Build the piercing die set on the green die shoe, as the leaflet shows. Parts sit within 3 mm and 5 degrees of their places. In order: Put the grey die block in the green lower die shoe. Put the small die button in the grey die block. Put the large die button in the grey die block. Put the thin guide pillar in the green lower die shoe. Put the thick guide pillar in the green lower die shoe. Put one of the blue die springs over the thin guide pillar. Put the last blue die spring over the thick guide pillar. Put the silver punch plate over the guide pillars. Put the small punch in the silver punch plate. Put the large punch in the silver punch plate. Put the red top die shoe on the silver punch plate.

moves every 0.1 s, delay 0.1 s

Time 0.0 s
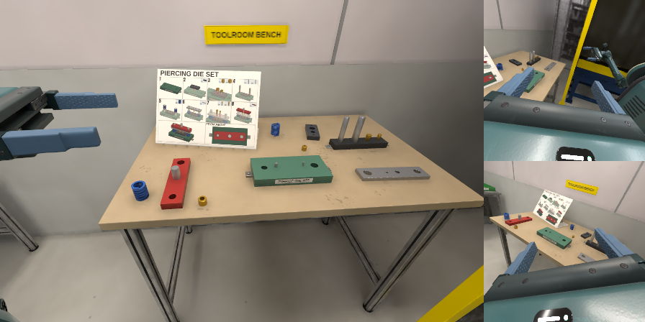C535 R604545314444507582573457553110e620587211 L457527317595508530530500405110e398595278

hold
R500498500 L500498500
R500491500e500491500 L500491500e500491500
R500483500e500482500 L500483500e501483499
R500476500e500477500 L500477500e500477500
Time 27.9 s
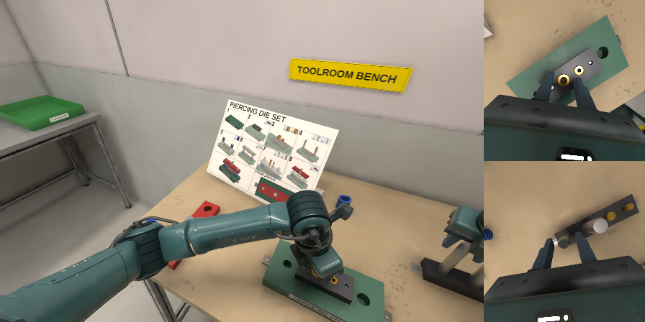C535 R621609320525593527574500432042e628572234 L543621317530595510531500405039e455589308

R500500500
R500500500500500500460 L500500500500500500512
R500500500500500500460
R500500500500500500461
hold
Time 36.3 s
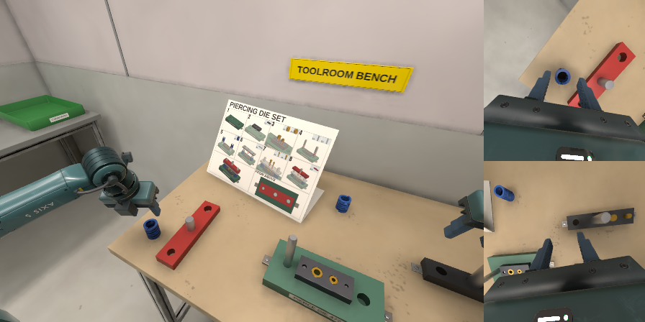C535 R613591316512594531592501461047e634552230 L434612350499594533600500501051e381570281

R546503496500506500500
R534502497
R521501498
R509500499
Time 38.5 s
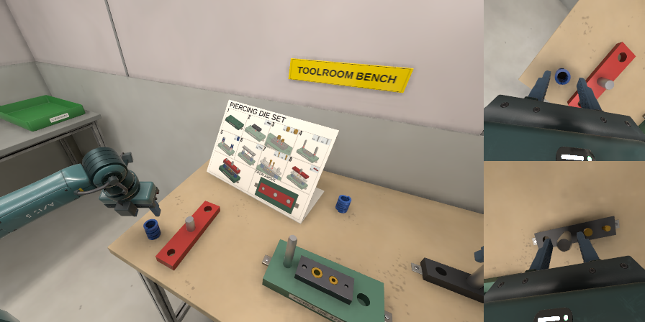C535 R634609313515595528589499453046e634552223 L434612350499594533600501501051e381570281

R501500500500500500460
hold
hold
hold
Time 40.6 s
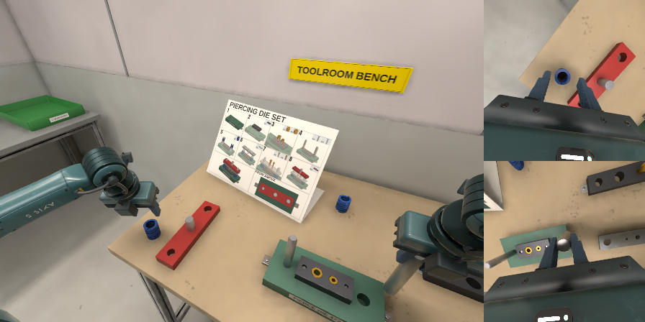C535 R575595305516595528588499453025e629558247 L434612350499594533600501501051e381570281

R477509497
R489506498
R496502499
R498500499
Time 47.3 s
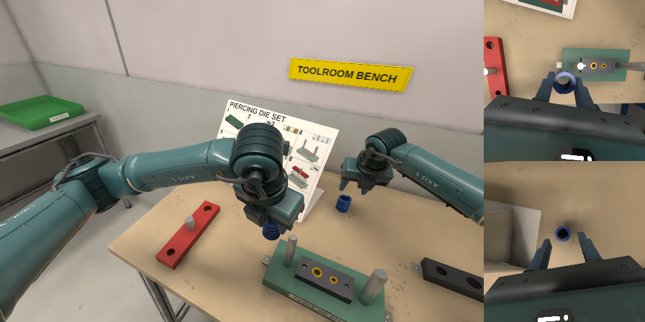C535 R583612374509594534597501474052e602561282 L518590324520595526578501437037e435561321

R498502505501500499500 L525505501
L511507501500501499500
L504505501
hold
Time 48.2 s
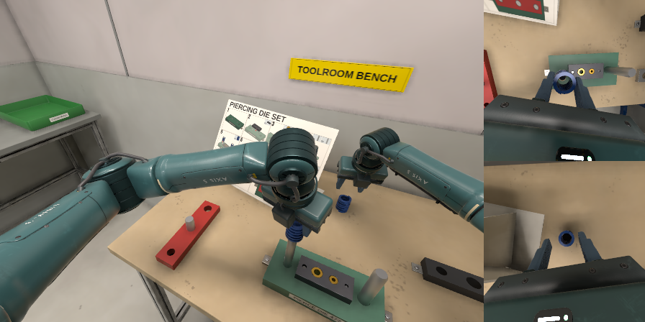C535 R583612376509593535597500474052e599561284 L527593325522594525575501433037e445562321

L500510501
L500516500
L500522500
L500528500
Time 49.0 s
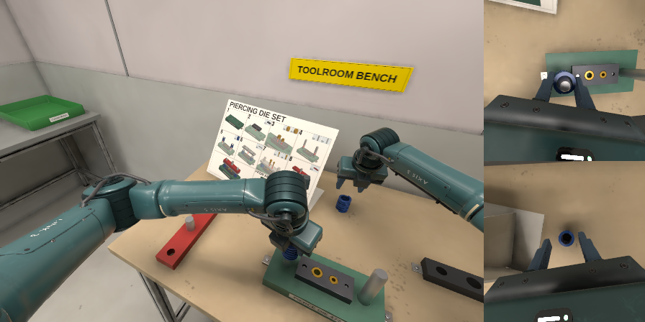C535 R583613376509593535597500474052e599561284 L527612325521594525574501433037e443570319

L500519500
L500513500
L500508500
L500504500
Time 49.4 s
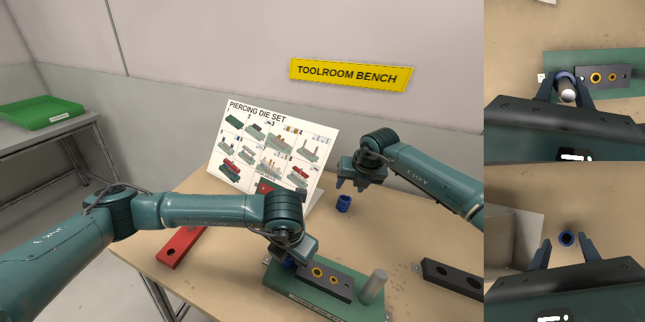C535 R583613376509593535597500474052e599561284 L527620325521594525574501433037e442575317

hold
hold
hold
R500504500500500500509 L500499500500499500515
R500509500 L500498500
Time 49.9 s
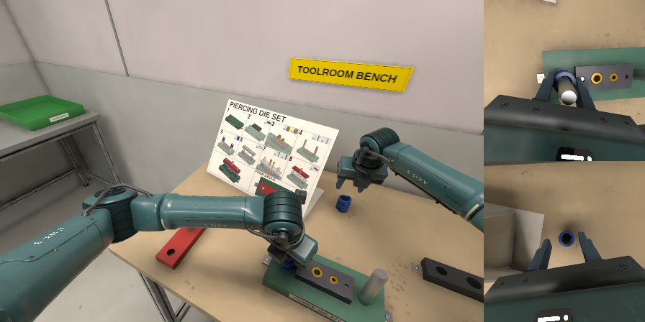C535 R583612376509593535597500474052e599561284 L527621325522594525574501433037e442575317

R500517500 L500498500
R500522500 L500498499
R500524500 L500497500
R500523500 L500497500
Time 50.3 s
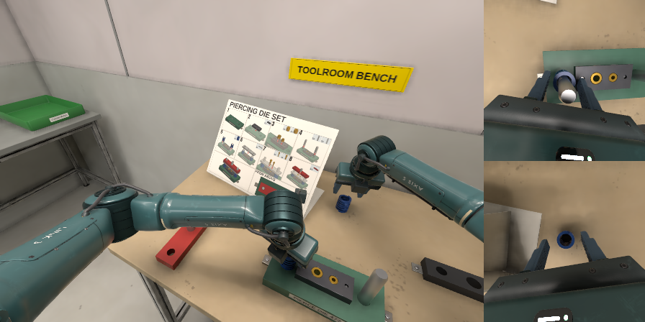C535 R583619376509593535597500474061e598564284 L527620325521594525575501434052e442575317

R500518500 L500498500
R500512500
R500506500
hold
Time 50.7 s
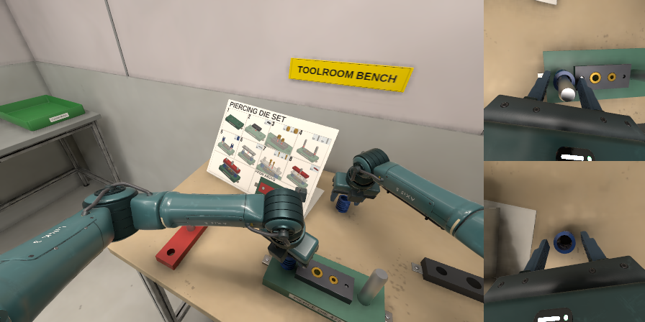C535 R583627376509593535597500474061e596567284 L527619325521594525575501434052e442575317

hold
hold
R500499500501499501460
R500500500501500501460
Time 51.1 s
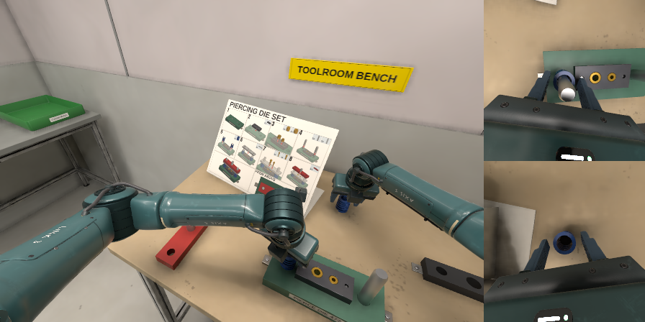C535 R583627376509593535597500474060e596567284 L527619325521594525575501434052e442575317

R500500500500500500460
R500500500500500500460
R500500500500500500462
hold
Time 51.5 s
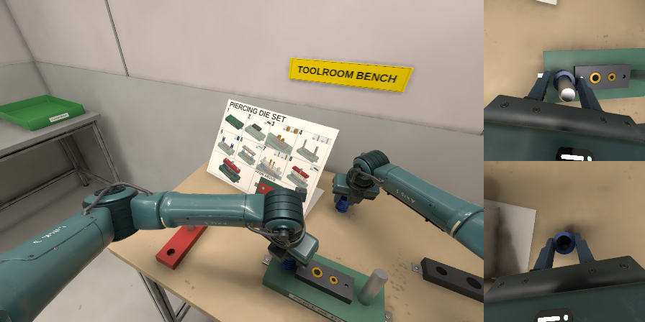C535 R583627376509593536597501475037e596567284 L527619325521594525575501434052e442575317

R500498500 L500496500
R500494500 L500490500
R500486496 L500479500
R498478490 L499466500
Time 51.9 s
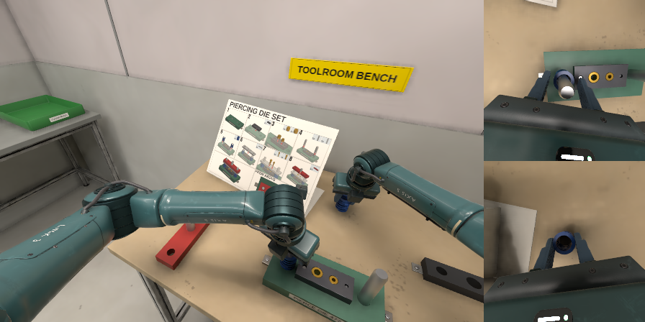C535 R583626376509593536597501475037e597567284 L527616325521594525575501434052e442574317

R495472480500501500500 L499457499499501500500
R493469469500503500500 L499455499
R492469460499504500500 L491462504500498500500
R490470457499505500500 L475475511501493500500
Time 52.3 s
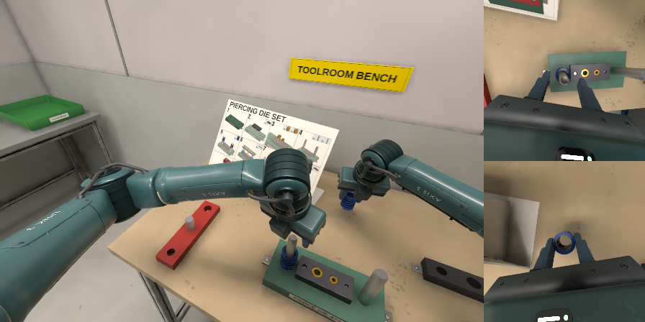C535 R580614366510593536596500472037e605564279 L527598325522594524575500434052e443566320

R489472456499505500500 L461490518501488500500
R489474455499505500500 L454503521500484500500
R490476454499504500500 L454511521500482499500
R489477453500504500500 L454515520501481499500
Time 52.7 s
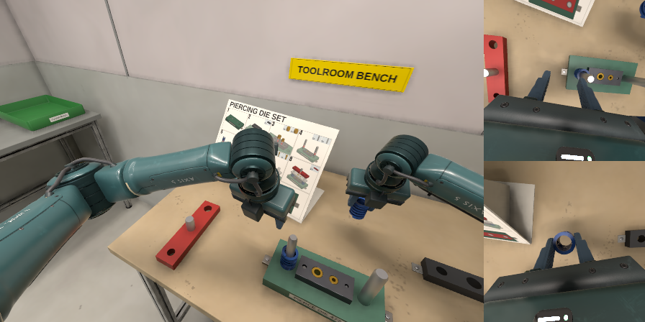C535 R576602347513593535594500465037e615561270 L510595332517594529586500449052e432564320

R489478452500505500500 L454517520501481500500
R489479452499505500500e512490486 L454518520501481500500
R489481452499505501500 L454519520501481500500
R488484451499505501500 L455520519501481500500
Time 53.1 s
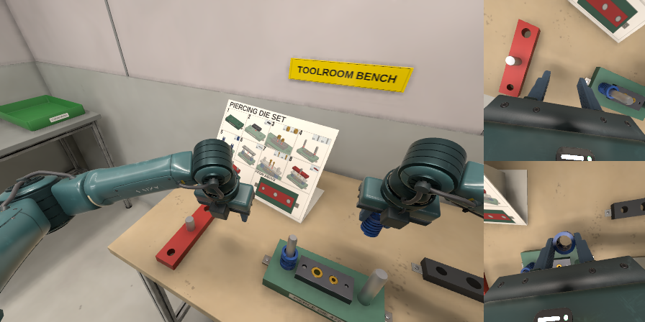C535 R572593327515593534591500459037e621558263 L490603340509594534597499475052e415566314

R489488452499504500500 L456521519501481501500
R490493456499503500500e507491491 L456523519501481501500
R492500466499502500500e506488493 L459523518501483500500
R495506480 L464522515501486500500
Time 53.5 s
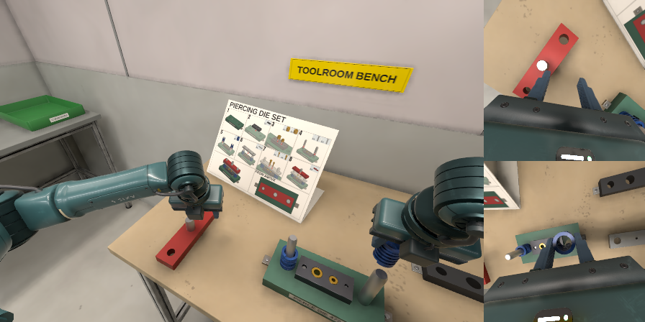C535 R567589307516593533589501455037e624555258 L471612348499593536600500502052e403568306

R497507492 L473519511501491500500
R499505497 L484515506500496500500
L493509503
L498504501
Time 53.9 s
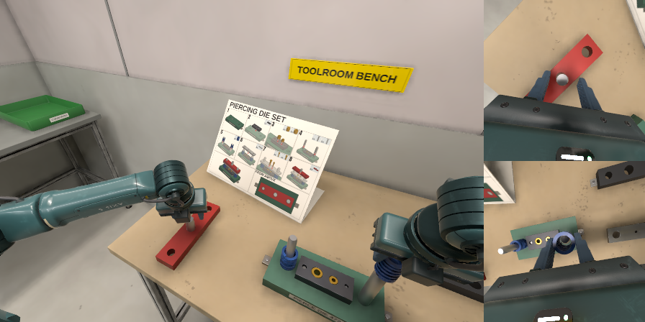C535 R566591304517593532589500454037e625554257 L461619352495593537599500513052e397569301

hold
hold
hold
R498503501
R497506502
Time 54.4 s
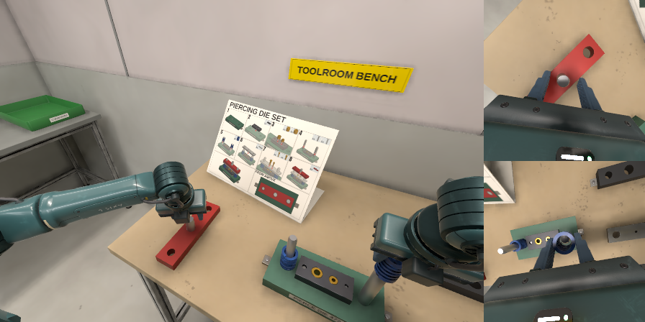C535 R566591304517593533589500454037e625554257 L461620352495593537599500513052e397569301

R498508502 L500500500
R499510501
R500515500
R500521500
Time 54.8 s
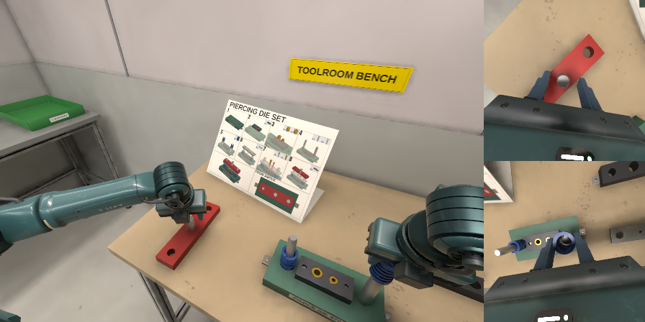C535 R565595304517593532589500454037e625556257 L461620352495593537599500513052e397569301

R500528500
R500532500
R500533500
R500532500
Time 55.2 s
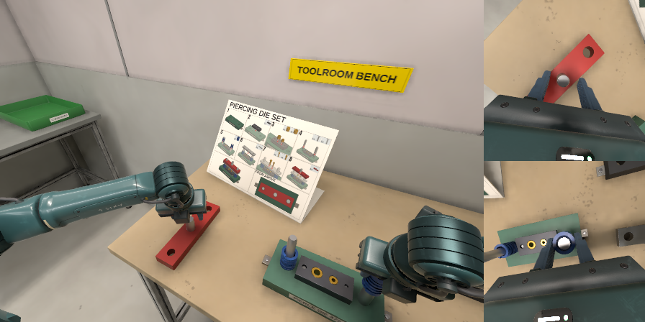C535 R566608305517593532589500454037e624561255 L461620352495593537599500513052e397569301

R500526500
R499519499
R499513500e499502500
R500509500
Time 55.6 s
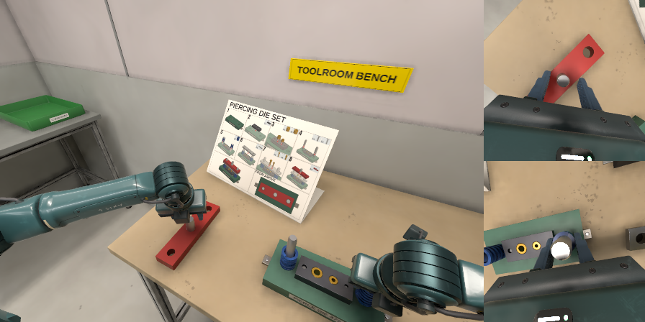C535 R566618304517593532589500454037e624566253 L461620352495593537599500513052e397569301

R500504500
hold
hold
R499500500500500500539
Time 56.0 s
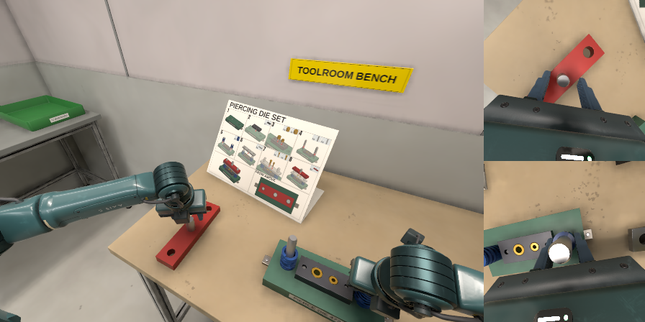C535 R566620304517593533589500454037e624566253 L461620352495593537599500513052e397569301

R499499500
R500498500
R500496500
R500492500
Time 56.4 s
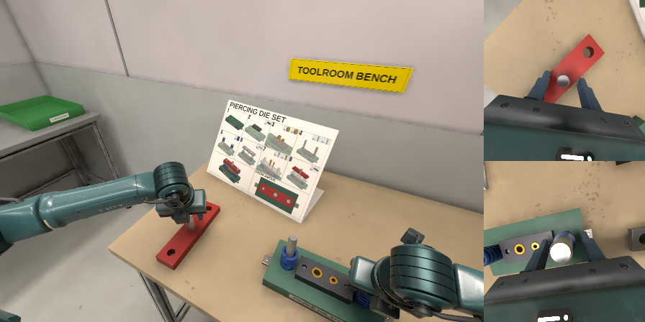C535 R566619304517593533589500454064e624566253 L461620352495593537599500513052e397569301

R500485500
R501473500
R501463500
R500458500
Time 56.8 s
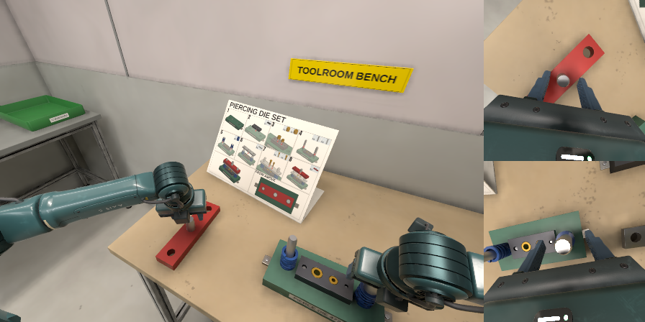C535 R566611304517593533589500454076e624564254 L461620352495593537599500513052e397569301

R503459500500502500500
R521470497500511500500
R541484493500521500500
R552499488500531500500
